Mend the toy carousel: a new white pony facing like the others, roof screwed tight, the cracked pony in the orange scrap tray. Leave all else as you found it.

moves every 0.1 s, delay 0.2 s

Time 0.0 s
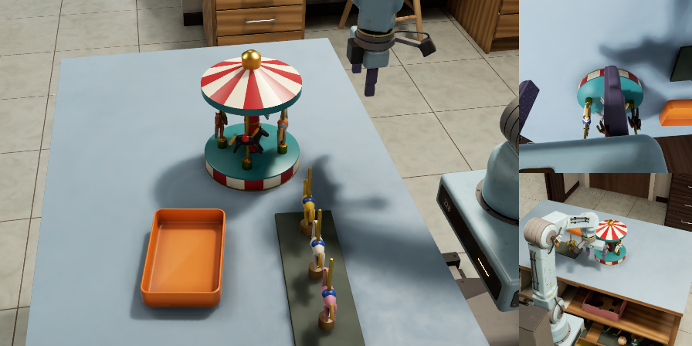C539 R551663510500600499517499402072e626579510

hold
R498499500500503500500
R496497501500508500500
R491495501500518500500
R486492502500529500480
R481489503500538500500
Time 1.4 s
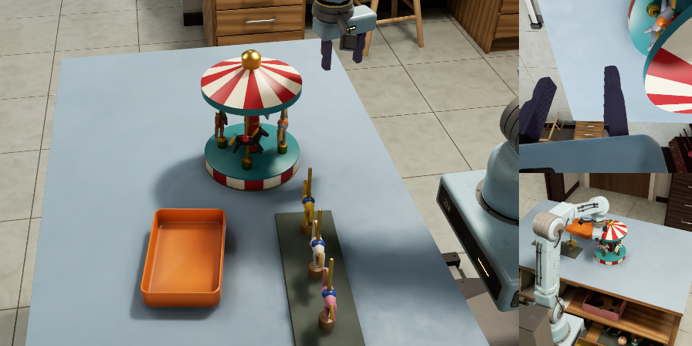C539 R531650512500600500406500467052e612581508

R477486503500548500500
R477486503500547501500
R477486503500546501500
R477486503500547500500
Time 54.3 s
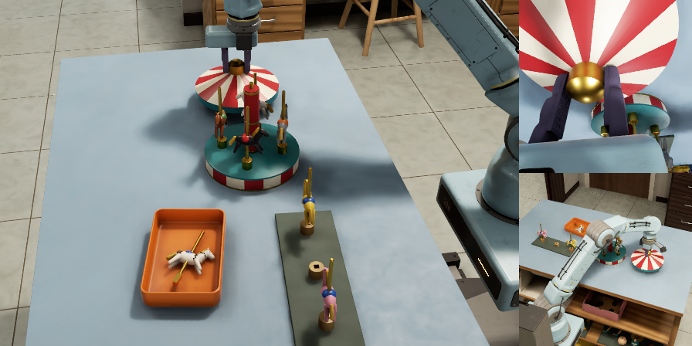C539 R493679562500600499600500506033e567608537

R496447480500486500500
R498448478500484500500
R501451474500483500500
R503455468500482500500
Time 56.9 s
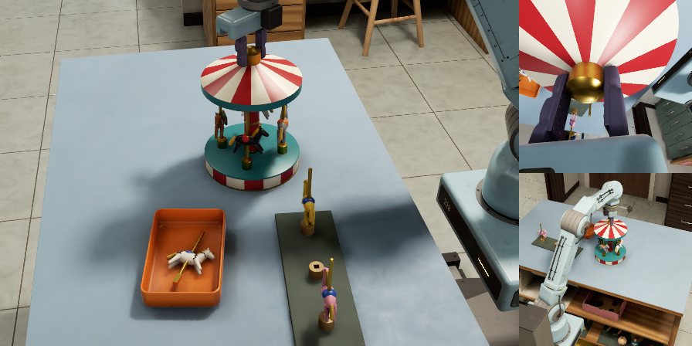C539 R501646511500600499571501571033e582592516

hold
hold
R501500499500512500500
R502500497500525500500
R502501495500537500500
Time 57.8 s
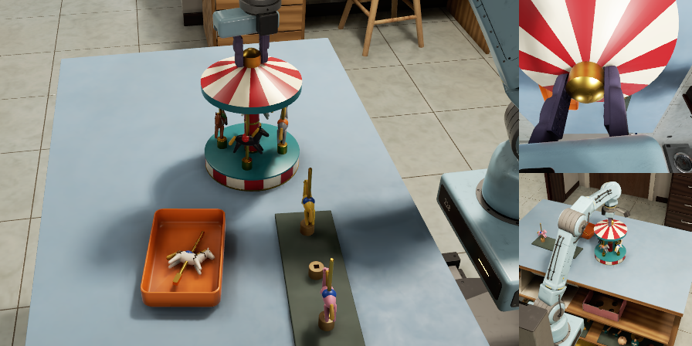C539 R502647509500600499597501526033e583592514

R497500493500551499500
R496500494500550499500
R495501495500551499500
R494501496500552499500
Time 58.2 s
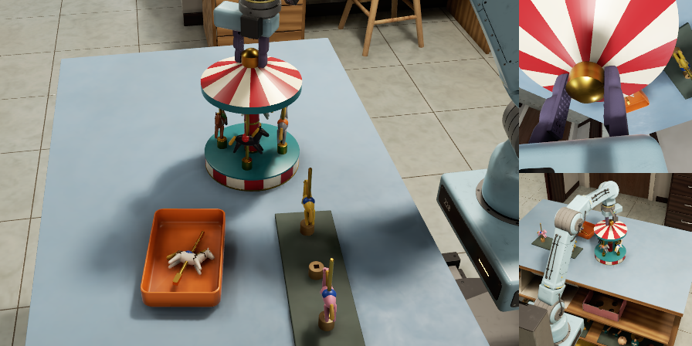C539 R502647506499600499587500451033e583592509

R493501497500553499500
R493501498500553499500
R493501500500553499500
R493501501500553499500
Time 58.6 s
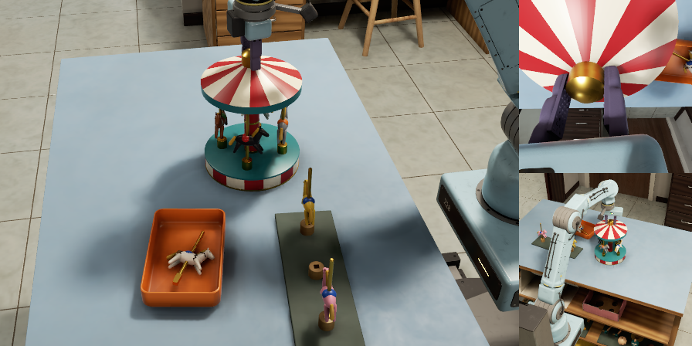C539 R500647505499600499537499407033e581593505

R493501503500555500500
R494501504500555500500
R495501505500555500500e492506488
R496501506500556499500
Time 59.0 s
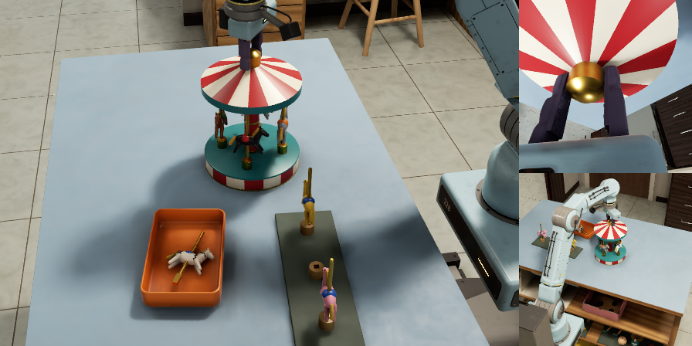C539 R496647505500600499448499415033e577596501

R498501507500557499500
R500501507500556499500
R501501507500556499500
R503501507500557499500
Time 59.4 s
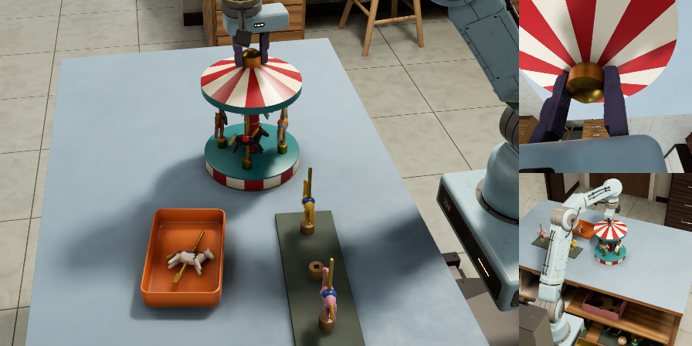C539 R494647508500600499402499482033e575598496

R505501506500556499500
R506501505500555499500
R507501503500556499500
R508501502500553499500
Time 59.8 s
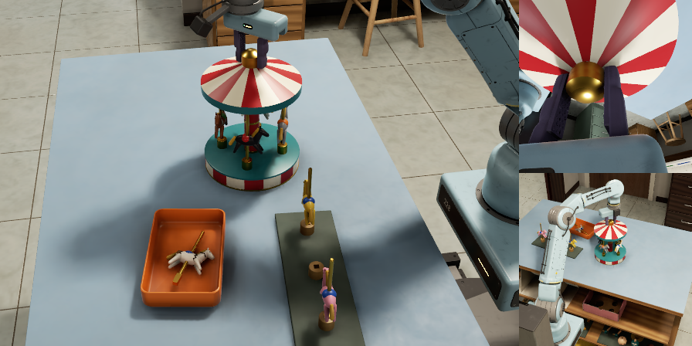C539 R495647511499600499422500562033e574600492

R507501501500545499500
R505501499500531500500
R503501499500517500500
hold
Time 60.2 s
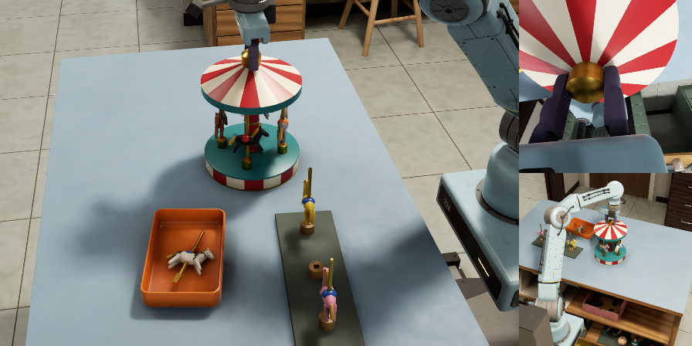C539 R498647513500600499488501599033e574601486

hold
R500499500500500500500
hold
hold
hold
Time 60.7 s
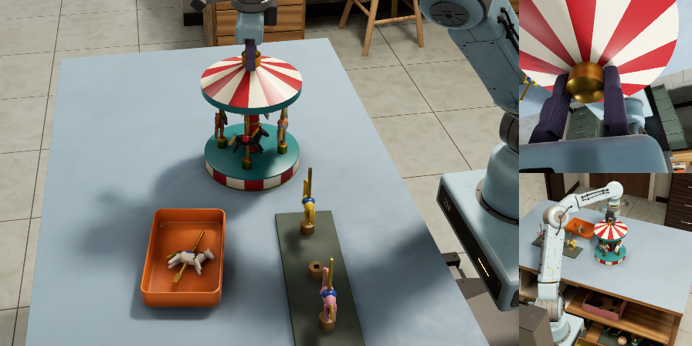C539 R498647513500600499504501600033e574601484

R500500500500499500510
R500500500500500500509
R500500500500500500500
hold
R500500500500499500500
R498500500500490500500
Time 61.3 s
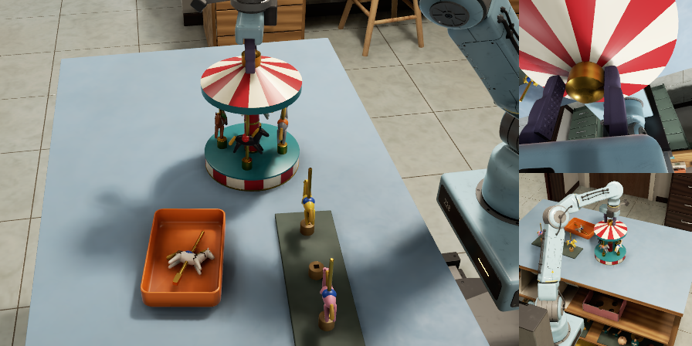C539 R498647513500600499504501600042e574601484

R496499501500477500500
R494499501500463500500
R492500499500451500500
R492500496500445500500
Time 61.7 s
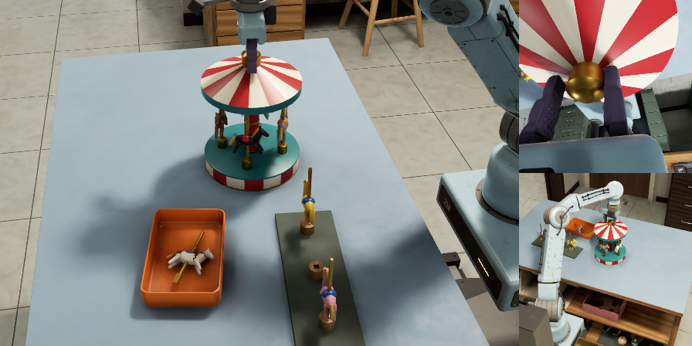C539 R498647513500600499487501599042e574601486

R493500494499443500500
R494500492499443500500
R495500492500444500500
R498500491500444500500
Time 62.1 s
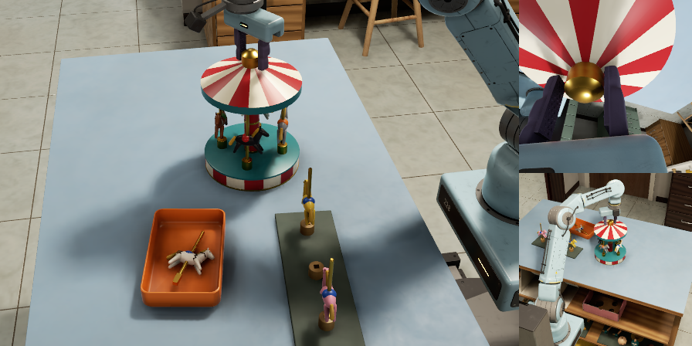C539 R494647511500600499420500560042e573600493

R501500490500443500500
R502500490500443500500
R504500491500443500500
R506500493500443500500
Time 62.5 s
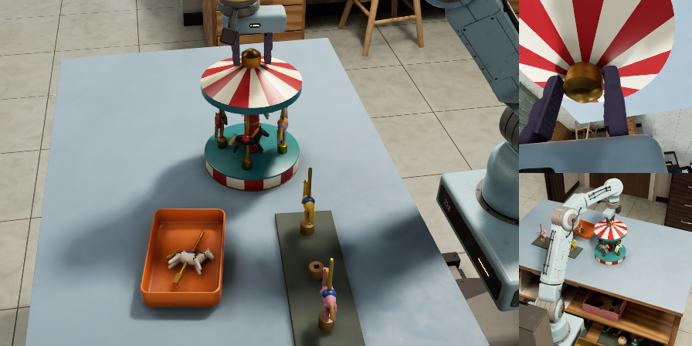C539 R493647507500600499402500480042e574598497

R508499494499443500500
R508500496499444500500
R508500498500446500500
R509500499500447500500
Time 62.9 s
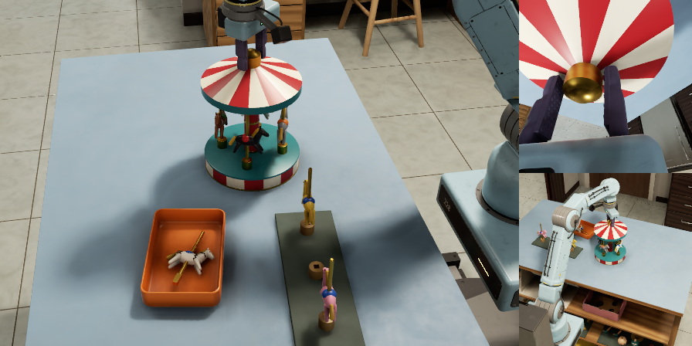C539 R496647504500600499452499412042e577596501

R509499501500446501500
R509500503500446501500
R508500504500447500500
R506500506500452500500
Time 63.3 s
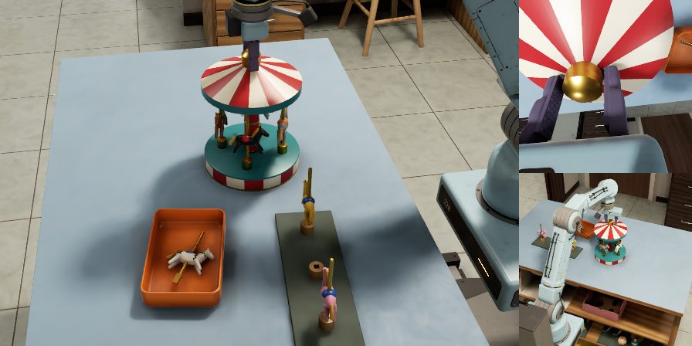C539 R500647504500600499530499405042e581593506

R502500506499463500500
R500500505500474500500
R500500503500485500500
R500500501500493500482
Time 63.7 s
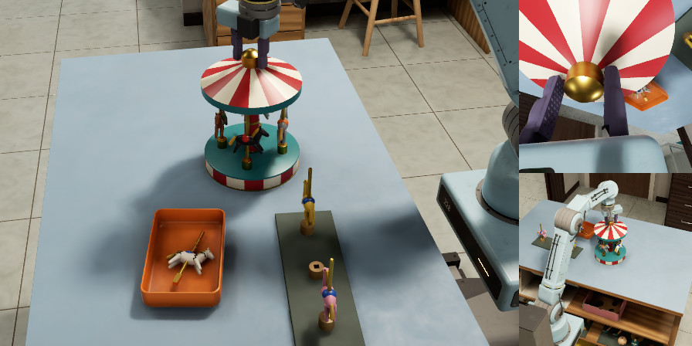C539 R502647506500600499585499447042e583592510

R500500501
hold
R500500500500500500500
hold
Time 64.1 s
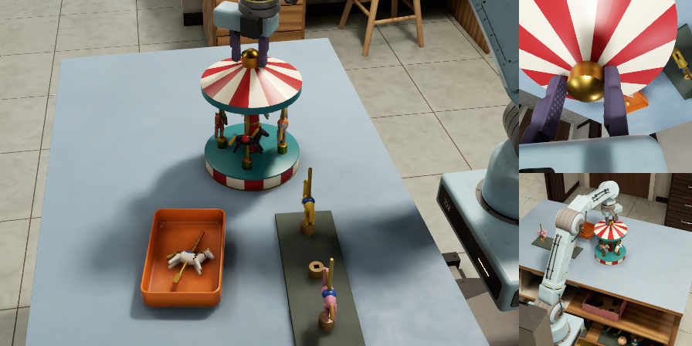C539 R502647507500600499592500460035e583592510

hold
R500500500500505500500
R499500498500516500500
R498500497500529500500
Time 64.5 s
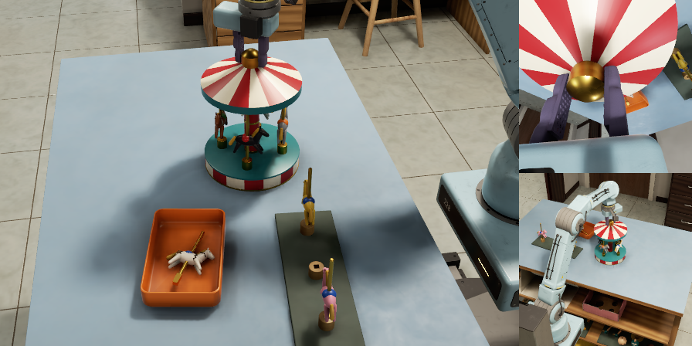C539 R502647507500600499592500460032e583592510

R496500496500541500500
R494500496500549500500
R493500497500552500500
R493500498500553500500
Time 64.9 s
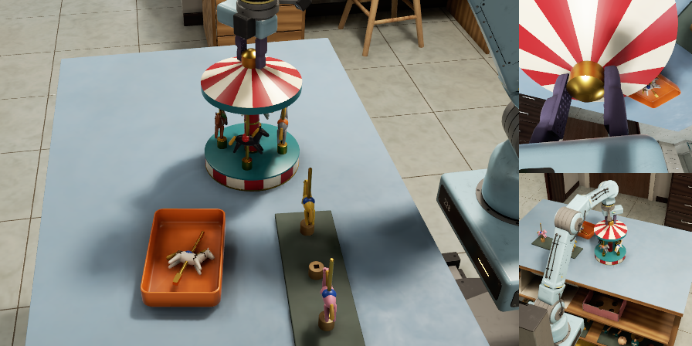C539 R501647505500600499568499427032e582592508

R493500499500553499500
R493500501500553499500
R493500502500553499500
R494500503500552499500
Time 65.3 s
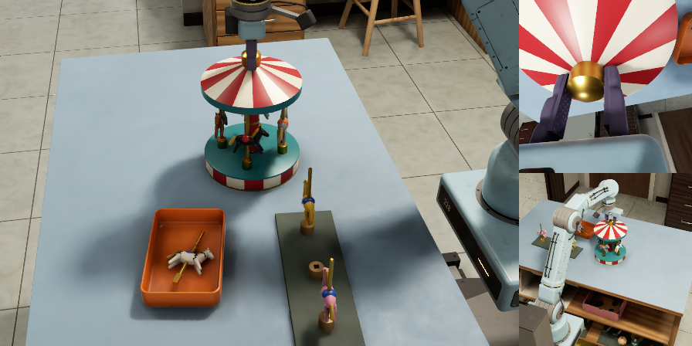C539 R498647504500600499496499400032e579594504

R495500504500552499500e492506488
R496500505500552499500
R497500506501552499500
R498500507501553499500
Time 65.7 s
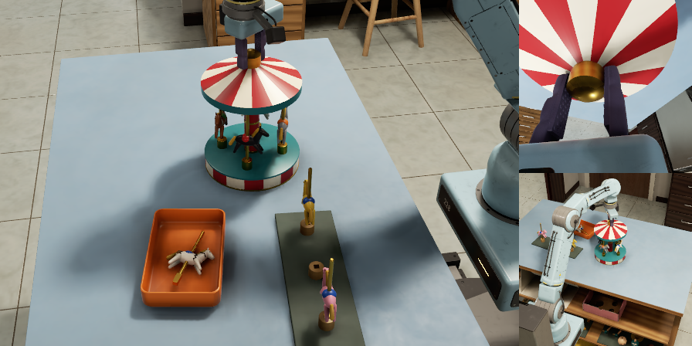C539 R495647506500600499426499433032e576596500

R500500507500552499500
R501500507500552499500
R503500506500552499500
R504500505500551499500
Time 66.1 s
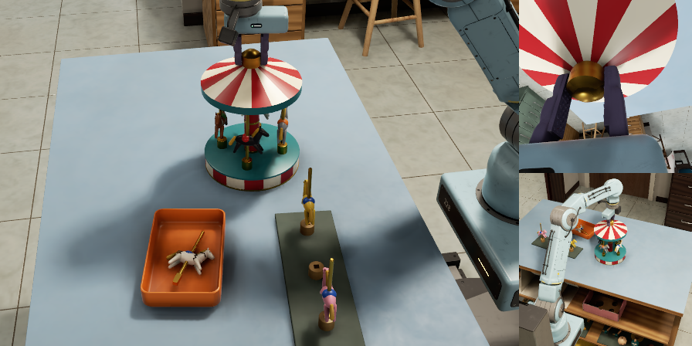C539 R494647509499600499400499507032e574598496

R505500505500551499500
R506501504500553499500
R507501502500552499500
R507500501500548499500
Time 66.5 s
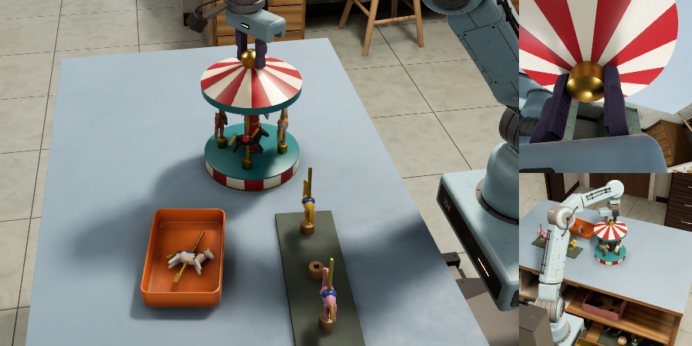C539 R495647512499600499435500576032e574599491

R506500500500537499500
R504500499500524499500
R502500499500511499500
hold
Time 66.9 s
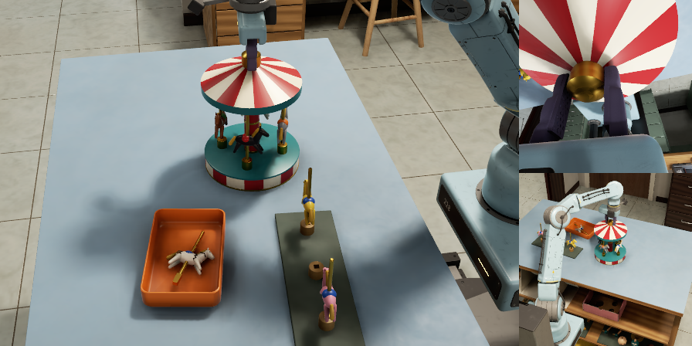C539 R498647513499600499492501600032e575600486

hold
R500500499500499499510
hold
hold
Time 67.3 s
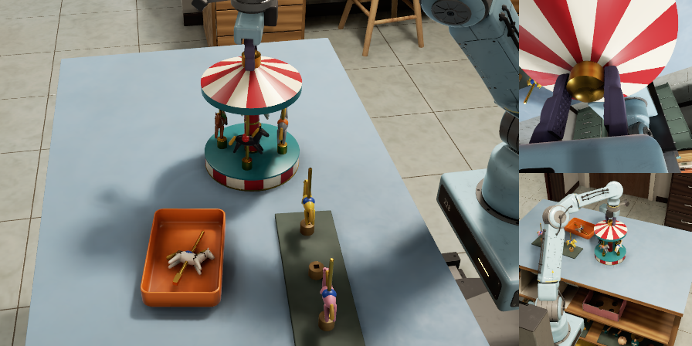C539 R498647513499600499508501600032e575601485

hold
R500500499500498500500
R498500500500489500500
R496500502499477500500
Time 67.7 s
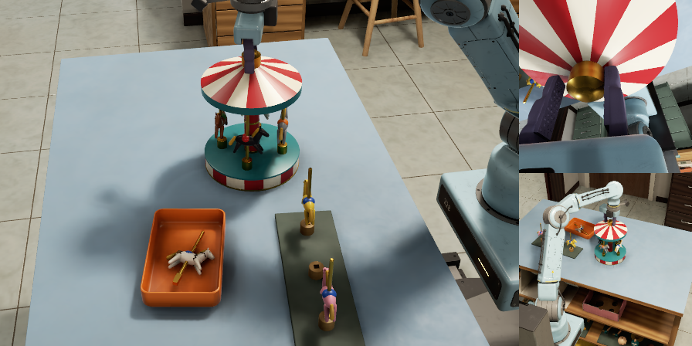C539 R498647513500600499508501600043e574601485

R494501501499462500500
R492501499500449500500
R492499496500444500500
R492500495500444500500
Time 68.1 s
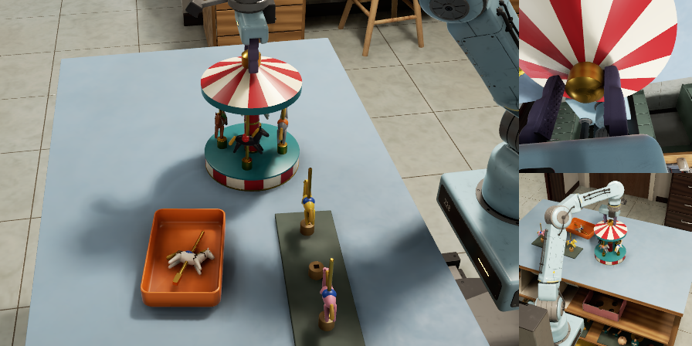C539 R497647513500600499485501599043e574600488

R494500493500445500500
R496500492499445500500
R498499491499444500500
R500500491500445500500
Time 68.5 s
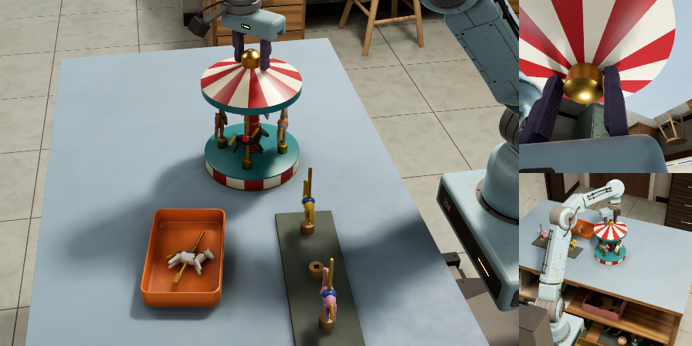C539 R494647511500600499411500546043e573599494

R501500490500443500500
R503500492500444500500
R506500493499444500500
R507500493499444500500
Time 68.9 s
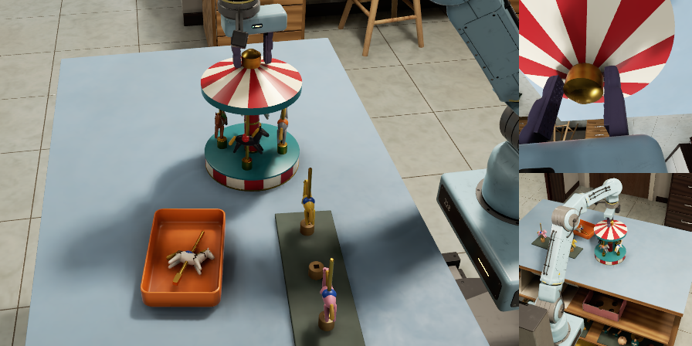C539 R494647507500600499407500464043e574598499

R508500495500445501500
R509499497500444501500
R510499499500444500500
R509500501500446500500
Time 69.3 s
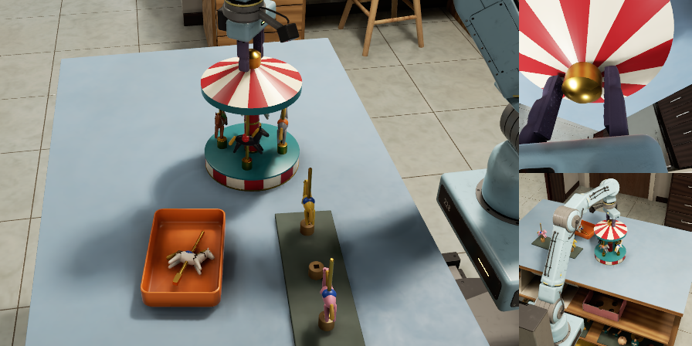C539 R496647504500600499465499406043e578595503

R508500502500447500500
R508499504500448500500
R507500506500448500500
R506500507499449500500
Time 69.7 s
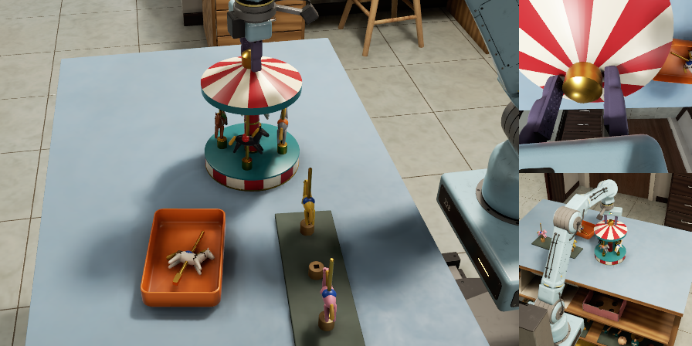C539 R500647504500600499544499410043e581593507

R503500507499454500500
R500500506500463501500
R499500505500473501500
R499500503500485500500
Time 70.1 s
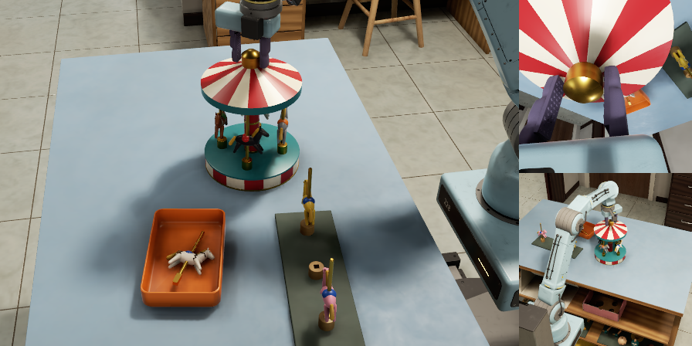C539 R503647507500600499593499464043e584592511

R499500501500493500482
hold
hold
hold
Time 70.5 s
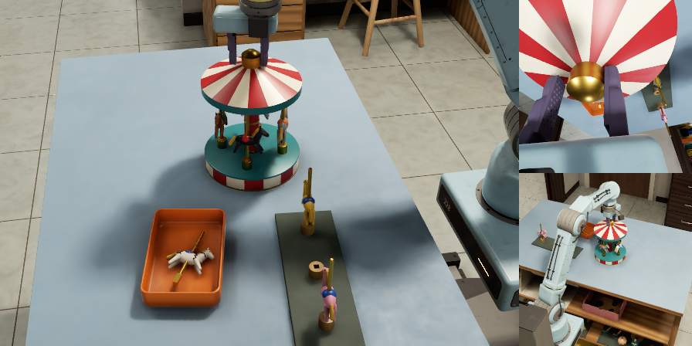C539 R502647508500600499600500491042e583592513

hold
hold
R500500499500505500500
R500500498500516500500
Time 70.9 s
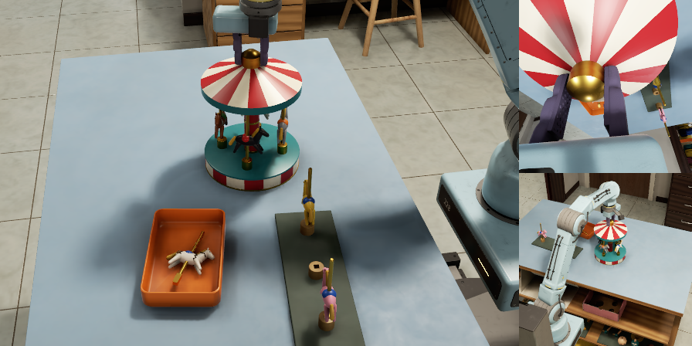C539 R502647508500600499600500492032e583592513

R499500496500529500500
R498500495500541500500
R496500494500549500500
R495500495500550499500
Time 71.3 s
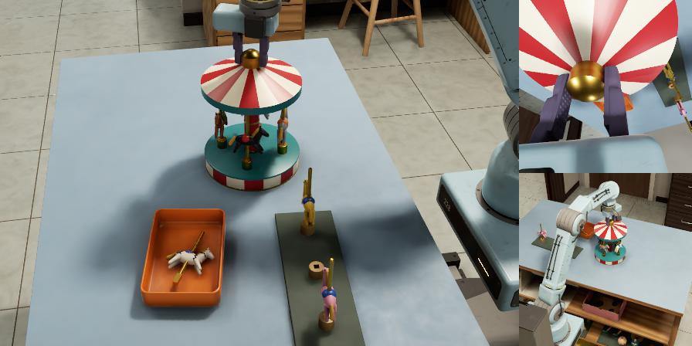C539 R502647507500600499595500469032e583592511

R494500496500550499500
R494500497500551500500
R493500498500553500500e493505487
R493500500500554500500
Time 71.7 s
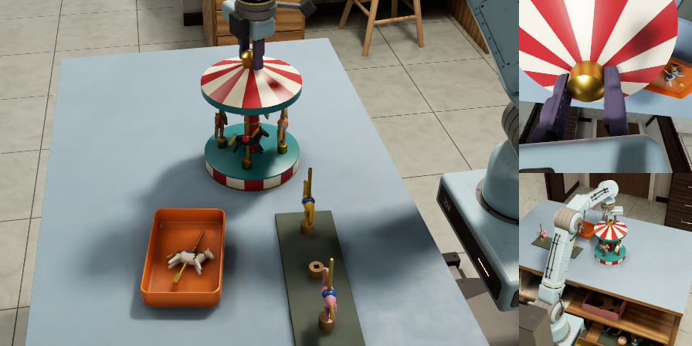C539 R500647505500600499547499412032e581593507

R493500501500553499500
R493500503500554499500
R494500504500556500500
R495500505501556500500
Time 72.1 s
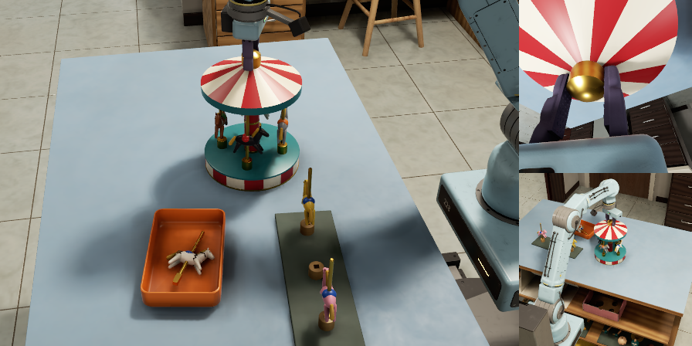C539 R497647505500600499470499405032e578595502

R496500506501557499500
R498500507500555499500
R499500507500555499500
R501501507500555499500
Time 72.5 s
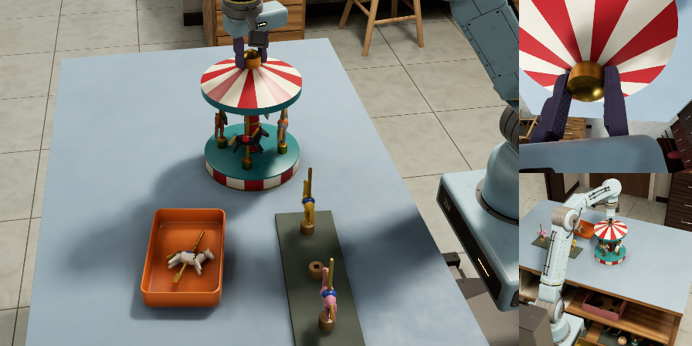C539 R495647507500600499413499451032e575597499

R503501507500555499500
R504501506500556499500
R506501505500557499500
R507501503500556499500
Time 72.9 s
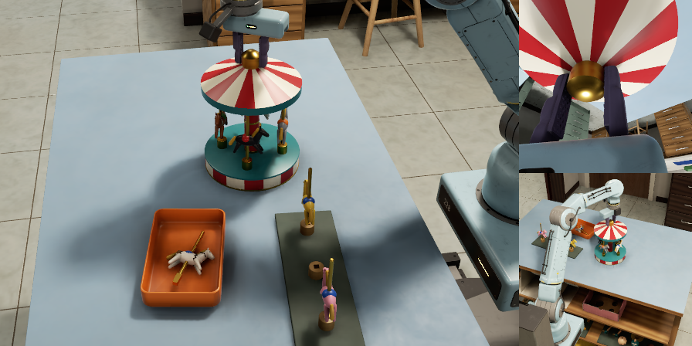C539 R494647510499600499405500532032e574599495

R507501502500555499500e500504482
R507501501500546499500e499505483
R505500500500535500500
R503500499500520500500
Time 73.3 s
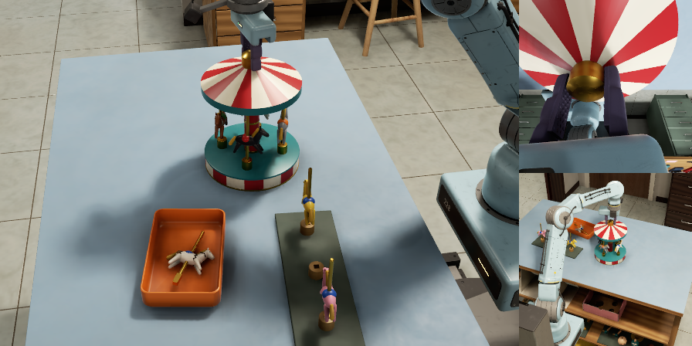C539 R497647513500600499471501596032e574600488

hold
hold
R500500499500500500510
hold
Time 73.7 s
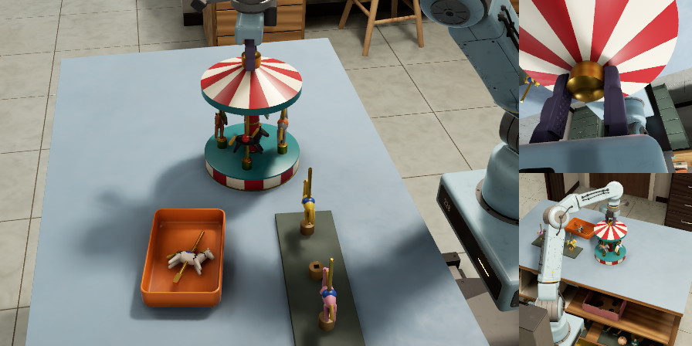C539 R498647513500600499505501600032e574601485

hold
hold
R500500499500498500500
R499500500500489500500
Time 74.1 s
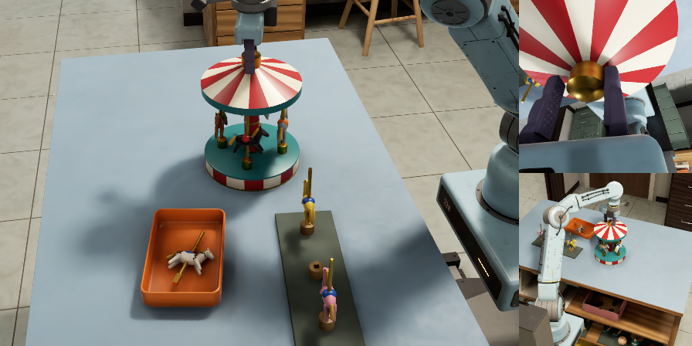C539 R498647513500600499506501600042e574601485

R496501502500478500500
R493501501500463500500
R492500499499450500500
R492499497499445500500
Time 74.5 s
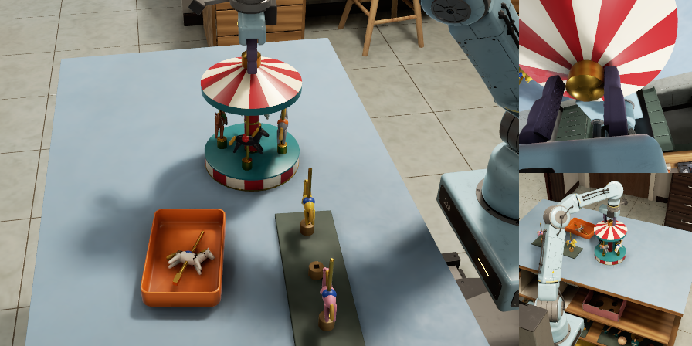C539 R498647513500600499495501600043e574601486

R493500495500443500500
R494500492500444500500
R496499491500443500500
R497500491500443500500
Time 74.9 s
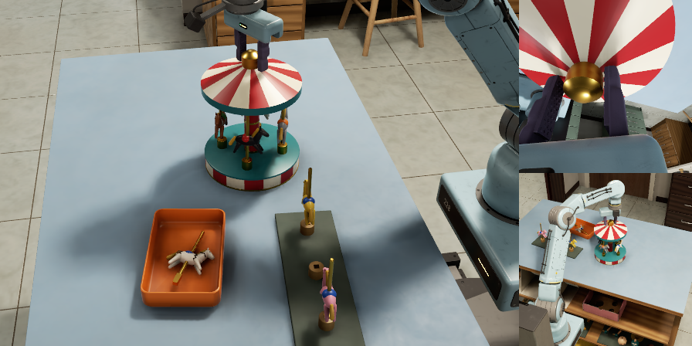C539 R494648512500600499423500564043e573600493

R499500491499444500500
R502500491499444500500
R504500491500443500500
R506500492500443500500
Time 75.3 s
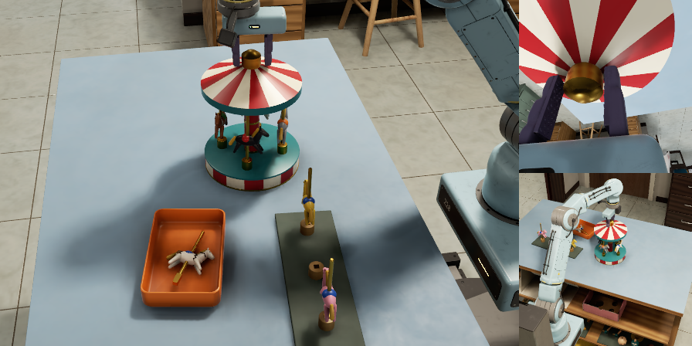C539 R493647508500600499401500484043e574599498

R507500494500444500500
R508500496500444501500
R509499497499445501500
R509500499500445500500
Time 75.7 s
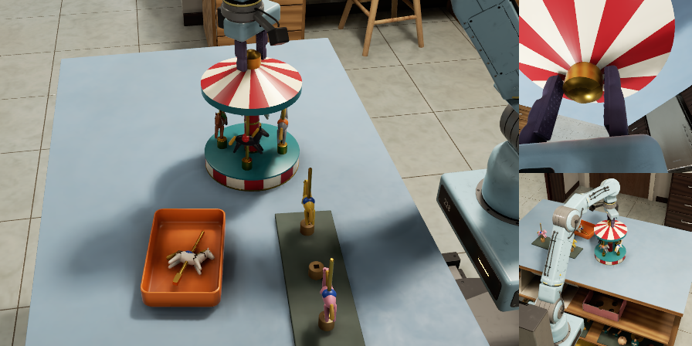C539 R495648505500600499439500421043e577596501

R509500501500446500500
R508500502500448500500
R508499504500448500500
R507500506500448500500
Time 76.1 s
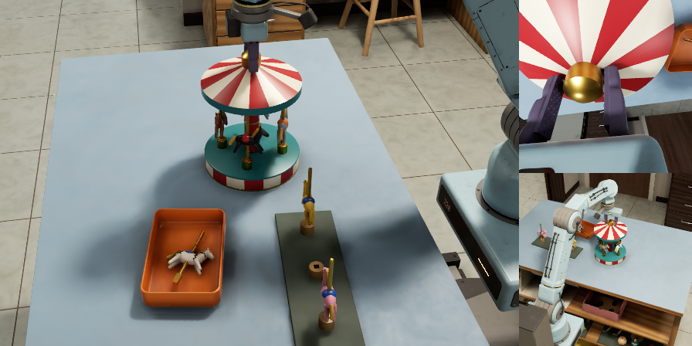C539 R500648504500600499527499404043e581593506

R506500507500449500500
R503500507500453500500
R501499506499462500500
R499500505499472500500
